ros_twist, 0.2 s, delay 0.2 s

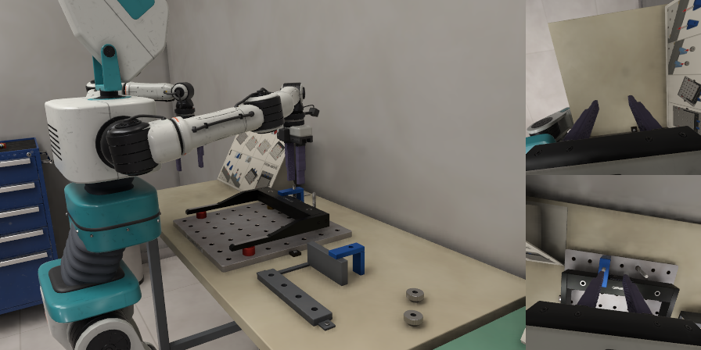R 584 -39 987, 1 0 -100, -6 -100 0, 44. L 388 325 996, 0 0 -100, 100 -5 0, 69. Base. Camera -185 -1121 1337, 50 83 -24, 85 -53 -5

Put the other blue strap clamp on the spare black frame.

right_twist: {linear: {x: -0.077, y: -0.223, z: 0.000}, angular: {x: 0.00, y: 0.00, z: 0.00}}
right_gripper: {position: 0.044}
left_twist: {linear: {x: 0.000, y: 0.000, z: 0.000}, angular: {x: 0.00, y: 0.00, z: 0.00}}
left_gripper: {position: 0.069}
cmd_vel: {linear: {x: 0.000, y: 0.000}, angular: {z: 0.00}}
